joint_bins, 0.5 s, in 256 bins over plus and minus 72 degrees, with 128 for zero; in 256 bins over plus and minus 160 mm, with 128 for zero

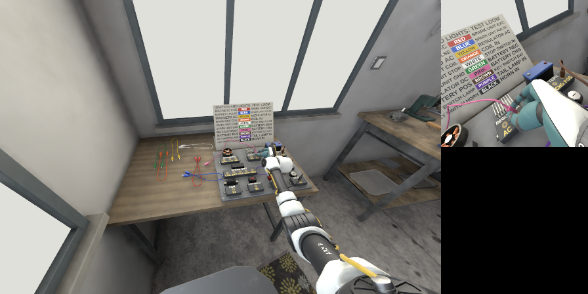R joints 30 22 59 30 -28 57, 669 -407 63, 66 50 -56, 59 -80 -1, 0, tips 16 37 124, 16 58 125, 6 45 63, -10 43 56, -22 42 51. Torso joints 372. Base. Camera 77 -10 666, 74 -20 -64, -25 -97 1

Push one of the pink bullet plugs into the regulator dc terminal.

127 129 128 131 128 127 0 128 128 128 128 128 128 128 128 128 128 128 128 128 128 128 128 128 128 128
